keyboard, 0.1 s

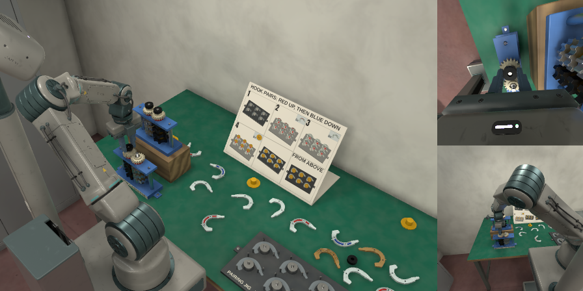R -327 986 1131, 0 100 0, 73 0 68, 27. Base. Camera 1971, -1 66 75, 100 1 0

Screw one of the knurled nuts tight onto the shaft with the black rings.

> e3 x5
